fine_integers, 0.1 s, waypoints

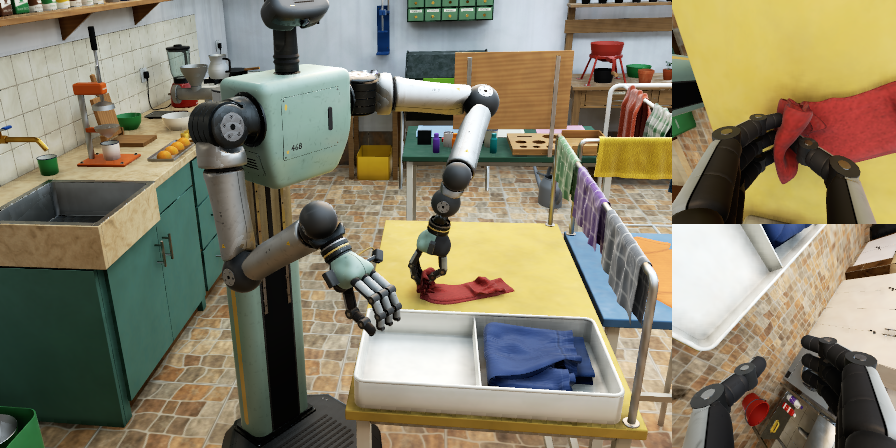R 579 -263 222, 66 0 -75, 75 0 66, 40, tips 0 -30 145, 23 28 147, 0 28 147, -23 28 147. L 323 225 48, -21 -10 -97, 88 41 -23, 8, tips 0 12 143, 23 -9 145, 0 -14 147, -23 -9 146. Base. Camera 1299 -1078 869, -66 65 -37, 71 70 -4
57882,-26319,22177,17988,17964,6814,4014,0,-2979,14476,2303,2799,14662,0,2804,14652,-2303,2767,14669,32273,22463,4774,-16137,-25287,2960,779,0,1194,14343,2303,-912,14525,0,-1355,14652,-2303,-920,14572,0,0,0

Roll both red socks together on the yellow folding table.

57868,-26403,22166,17989,17962,6826,3975,0,-2991,14468,2303,2781,14664,0,2785,14654,-2303,2732,14649,31350,22040,4166,-16284,-25527,2374,0,0,681,14135,2303,-922,14539,0,-833,14472,-2303,-789,14552,9,-7,-3
